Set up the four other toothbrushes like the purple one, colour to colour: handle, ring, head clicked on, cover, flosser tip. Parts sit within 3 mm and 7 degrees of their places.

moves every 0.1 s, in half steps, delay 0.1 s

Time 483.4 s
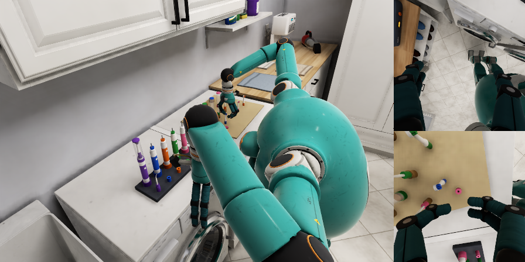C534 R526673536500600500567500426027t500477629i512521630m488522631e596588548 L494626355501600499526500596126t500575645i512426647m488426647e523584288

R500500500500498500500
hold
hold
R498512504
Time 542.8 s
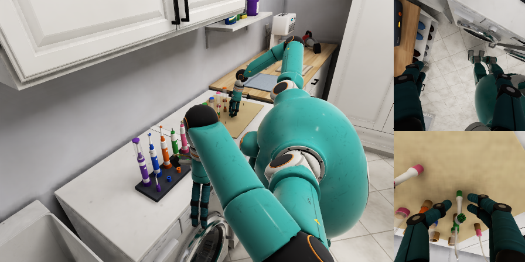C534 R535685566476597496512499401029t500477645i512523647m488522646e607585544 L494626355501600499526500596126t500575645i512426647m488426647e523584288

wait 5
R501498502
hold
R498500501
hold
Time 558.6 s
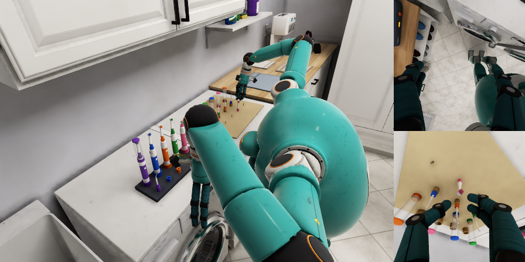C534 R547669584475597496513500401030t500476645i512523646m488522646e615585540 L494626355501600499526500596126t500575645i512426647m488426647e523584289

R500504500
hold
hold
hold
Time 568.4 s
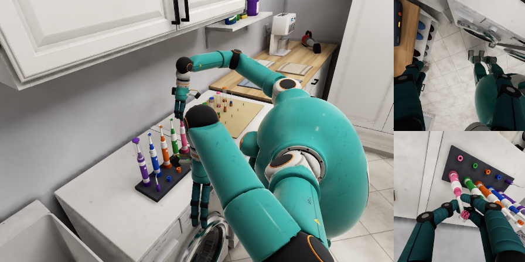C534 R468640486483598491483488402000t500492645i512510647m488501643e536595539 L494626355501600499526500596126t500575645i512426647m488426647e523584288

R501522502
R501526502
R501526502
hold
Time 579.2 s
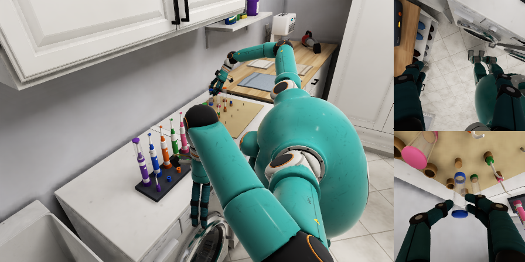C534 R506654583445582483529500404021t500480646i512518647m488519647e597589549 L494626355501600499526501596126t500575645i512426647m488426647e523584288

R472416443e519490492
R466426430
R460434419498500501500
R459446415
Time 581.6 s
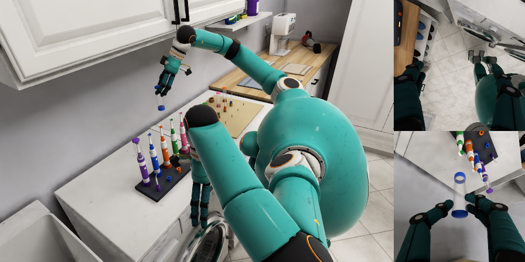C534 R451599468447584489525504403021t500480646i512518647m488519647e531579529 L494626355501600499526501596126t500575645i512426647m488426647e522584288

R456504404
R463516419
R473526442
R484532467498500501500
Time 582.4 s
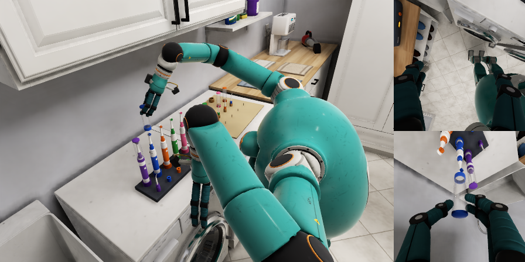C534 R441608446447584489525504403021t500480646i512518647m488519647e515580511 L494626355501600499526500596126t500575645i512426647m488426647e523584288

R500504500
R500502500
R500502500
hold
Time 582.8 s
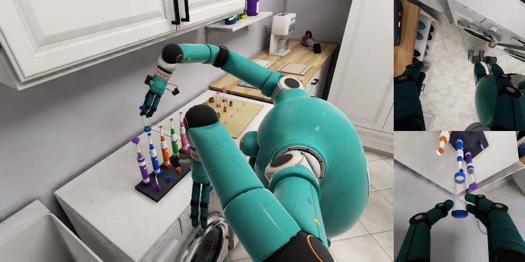C534 R441609446447584489525504403021t500480646i512518647m488519647e515581511 L494626355501600499526500596126t500575645i512426647m488426647e523584288

hold
hold
R500506500500500497500
R499512498
R499516498500500497500
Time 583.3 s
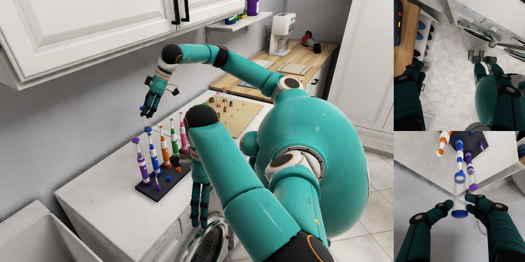C534 R441610446448585489525503403021t500480646i512518647m488519647e515581511 L494626355501600499526500596126t500575645i512426647m488426647e523584288

R499516498
R500518500
R500522500i500494498m500495499
R498528501
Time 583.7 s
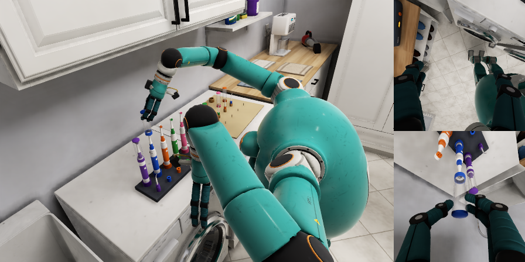C534 R441614446448585489525503403021t500480646i512518647m488519647e514583511 L494626355501600499526500596126t500575645i512426647m488426647e523584288

R498532501
R500534500
R500536500
R500536500
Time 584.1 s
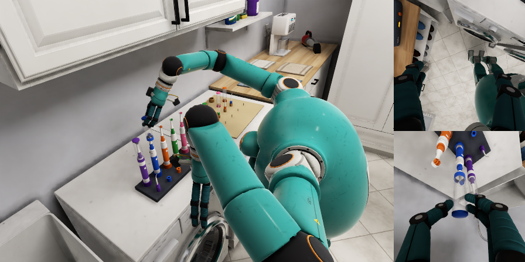C534 R441621446448585489525503403021t500480646i512518647m488519647e514587513 L494626355501600499526500596126t500575645i512426647m488426647e523584288

R500536500e499510506
R500536500
R502534499
R500534500
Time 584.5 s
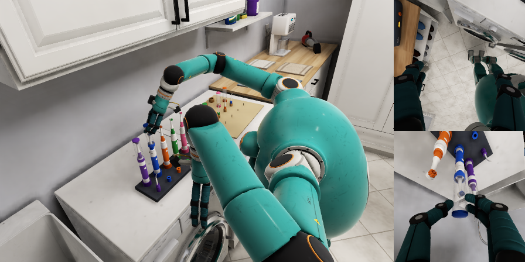C534 R441629446448585489525503403021t500480646i512518647m488519647e513590514 L494626355501600499526500596126t500575645i512426647m488426647e523584288

R498534501
R500526500
R500518500
hold
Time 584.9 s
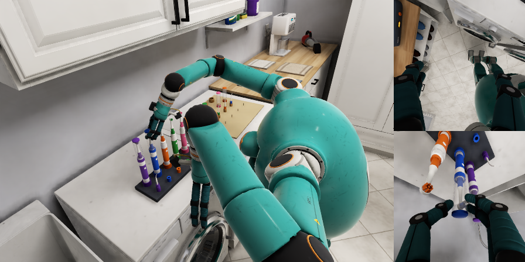C534 R441635446448585489525503403021t500480646i512518647m488519647e513592515 L494626355501600499526500596126t500575645i512426647m488426647e523584288

hold
R500502500502500499500
R500502500
hold
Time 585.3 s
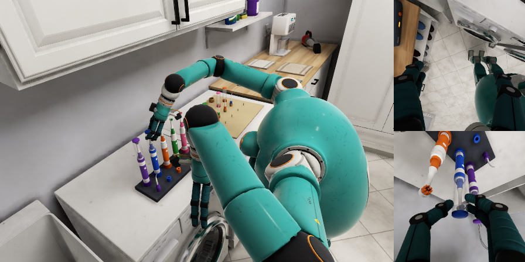C534 R441635446448585489526504403021t500480646i512518647m488519647e513593515 L494626355501600499526500596126t500575645i512426647m488426647e523584288

Rt500505498i500496498m500496499
R500500500t500502500i500499500m500499500
Rt500499500i500501500m500501500
Rt500498500i500502500m500502500
Rt500497500i500503500m500503500
Rt500496500i500504500m500504500
R500496500t500493500i500508500m500507500
R500488500
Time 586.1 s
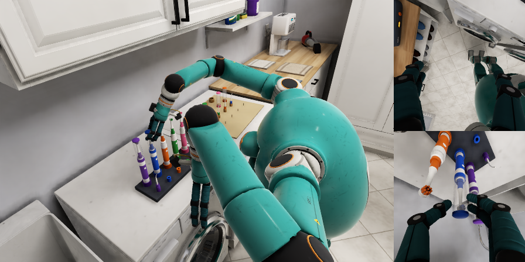C534 R441635446449585490525504403030t500476646i512522647m488523647e513593515 L494626355501600499526500596126t500575645i512426647m488426647e523584288

R500476500
R500462500
R501450502
R506454511
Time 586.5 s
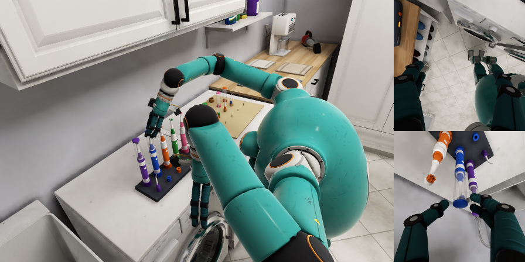C534 R441629446449585490525504403040t500471646i512528647m488528647e513590514 L494626355501600499526500596126t500575645i512426647m488426647e523584288

R512466524m500500499
R516480533
R519490536
R515494529
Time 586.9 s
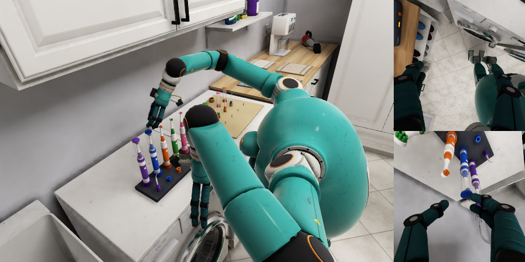C534 R443622451448585490525504403040t500471646i512528647m488528646e516587517 L494626355501600499526500596126t500575645i512426647m488426647e523584288

R508496517
R503498507
hold
hold
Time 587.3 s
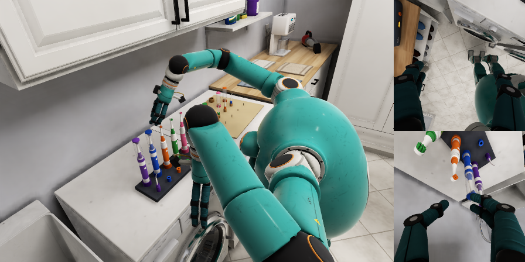C534 R445622455449585490525504403040t500471646i512528647m488528646e519587521 L494626355501600499526500596126t500575645i512426647m488426647e523584288

hold
B498496500
B495488501
B493480501
B490474501
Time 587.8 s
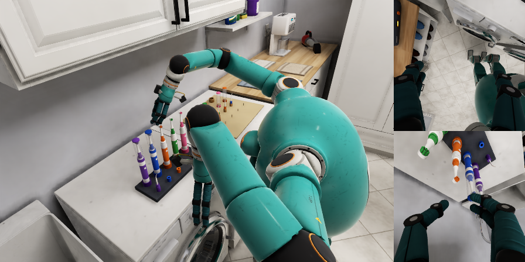C534 R447622456449585490526504403040t500471646i512528647m488528646e520587523 L496626357501600500526500597126t500575645i512426647m488426647e524584290

B489471502
B489470502
B489472502
B491477501
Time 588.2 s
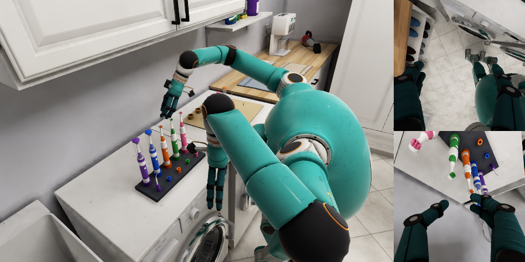C534 R455622468449585489526504404040t500471646i512528647m488528646e528587533 L505626368501600499526500597126t500575645i512426647m488426647e533584301

B494484501
B497492501
hold
hold
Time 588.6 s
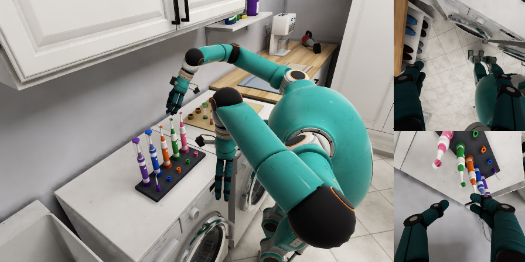C534 R459622473449585489526504404040t500471646i512528647m488528646e532587540 L509626374501600499525501597126t500575645i512426647m488426647e538584307

hold
hold
hold
hold
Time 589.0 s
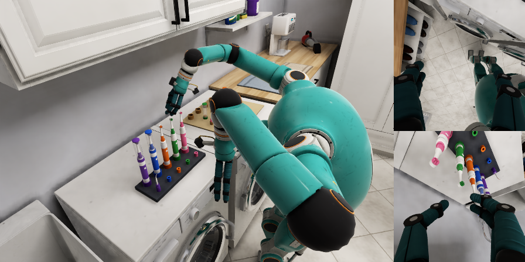C534 R459622472449585489526504404040t500471646i512528647m488528646e532587539 L509626373501600499525500597126t500575645i512426647m488426647e538584307

hold
R504500512t500499500i500501500m500501500
R513500528
R526500554
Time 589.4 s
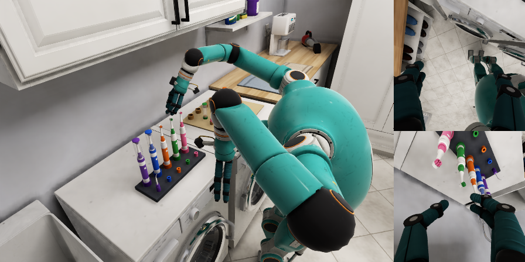C534 R460622474449585489526504404040t500471646i512528647m488528646e533587540 L508626373501600499525500597126t500575645i512426647m488426647e538584307

R535502575
R540500591
R544500598
R545502600500500500500
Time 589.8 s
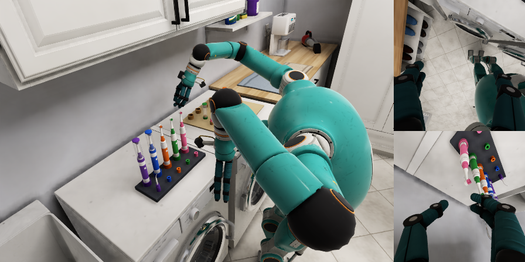C534 R469622494449585489526503404041t500470646i512529647m488529646e548589556 L509626373501600499525500597126t500575645i512426647m488426647e538584307

R545504600
R543504601e592502547
R542506600500500500500e595498539
R543508601501500502500
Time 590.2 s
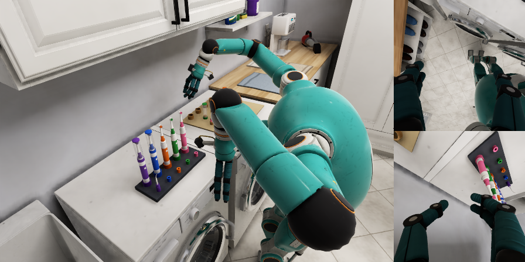C534 R478623517448585488526503404041t500470646i512529647m488529646e568590566 L509626373501600499525500597126t500575645i512426647m488426647e538584307

R543510601
R541518601500498500500
R539520602498498501500
R541526601
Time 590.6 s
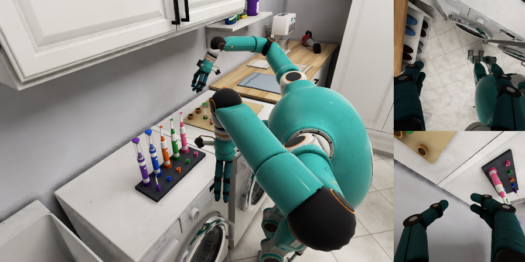C534 R487626539448584487528502404041t500470646i512529647m488529646e588591570 L509626373501600499525500597126t500575645i512426647m488426647e538584307

R541530598500500503500
R542530597
R544528598500498503500
R546526599
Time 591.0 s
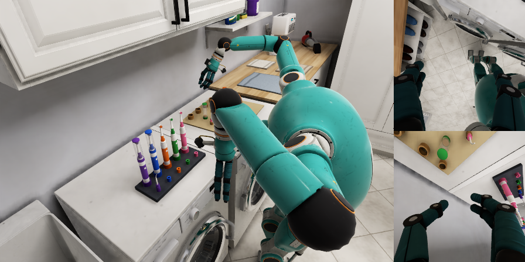C534 R496633561446583485529501404041t500470646i512529647m488529646e603589569 L509626373501600499525500597126t500575645i512426647m488426647e538584307

R548524595498500501500
R550522596
R551520595501498502500
R554520595
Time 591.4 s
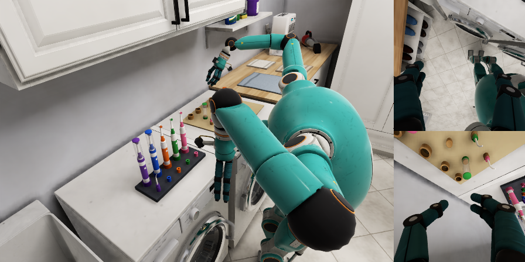C534 R507638582445582484529500404041t500470646i512529647m488529646e611587567 L509626373501600499525500597126t500575645i512426647m488426647e538584307

R554520595500500500500
R554522592
R553524591
R555530590
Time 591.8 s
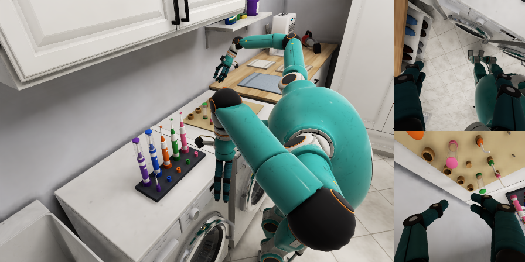C534 R519643603445582483530500404041t500470646i512529647m488529646e611588567 L509626373501600499525500597126t500575645i512426647m488426647e538584307

R554536585
R546542573
R537548558502500499500
R521548535
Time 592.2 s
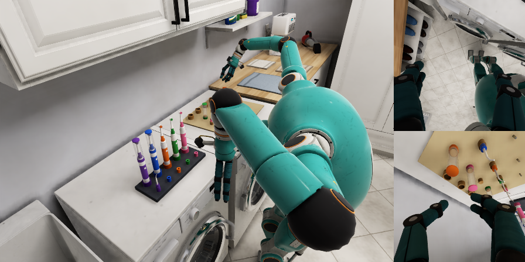C534 R528651618445582482530499405041t500470646i512529647m488529646e607591569 L509626373501600499525500597126t500575645i512426647m488426647e538584307

R510542515
R504528505
R501514502
R500508500
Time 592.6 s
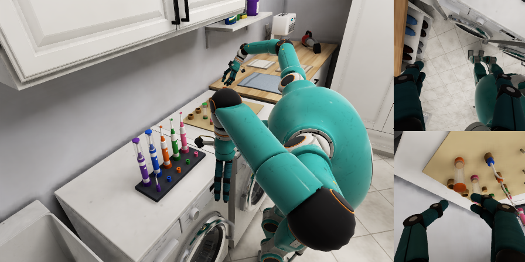C534 R530659621445582482530500405041t500470646i512529647m488529646e604595570 L509626373501600499525500597126t500575645i512426647m488426647e538584307

hold
R499502498
R500502500
hold
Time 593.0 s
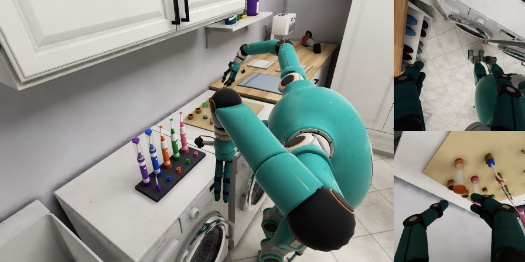C534 R530660621445582483530500405041t500470646i512529647m488529646e604595571 L509626373501600499525500597126t500575645i512426647m488426647e538584307

hold
hold
R503512500
R505528503
R504544502
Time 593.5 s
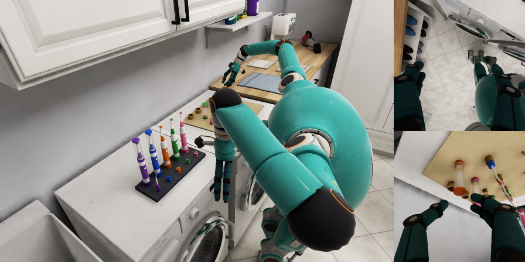C534 R531663621445582482530499405041t500470646i512529647m488529646e604596571 L509626373501600499525500597126t500575645i512426647m488426647e538584307

R501552502
R500540500
R501522502503500500500
R500512500
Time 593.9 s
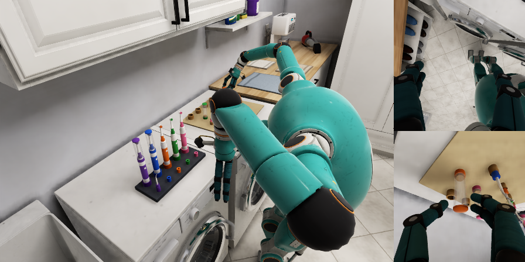C534 R531671621445582482530500405041t500470646i512529647m488529646e603598572 L509626373501600499525500597126t500575645i512426647m488426647e538584307

R500508500
hold
hold
hold
